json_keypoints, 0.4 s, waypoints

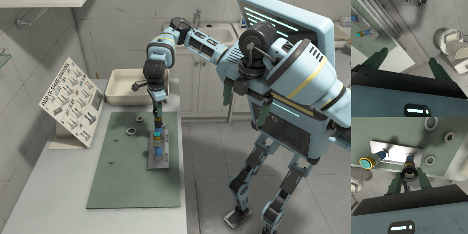R 425 -395 196, 0 0 -100, -31 -95 0, 40. L 431 23 450, 0 0 -100, 0 100 0, 110. Base. Camera 955 336 912, -50 -58 -64, -75 66 0
{"right": {"points": [424.8, -395.2, 315.7, 434.2, -366.5, 195.8, 415.6, -423.6, 195.7]}, "left": {"points": [431.0, 22.8, 570.2, 431.1, 87.8, 450.2, 431.0, -42.2, 450.1]}, "base": [0.0, 0.0, 0.000]}

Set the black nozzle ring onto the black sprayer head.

{"right": {"points": [424.5, -395.6, 307.9, 433.0, -369.6, 188.0, 416.2, -421.1, 187.8]}, "left": {"points": [431.0, 22.6, 570.0, 431.1, 87.7, 450.0, 431.1, -42.3, 450.0]}, "base": [0.1, 0.1, 0.000]}
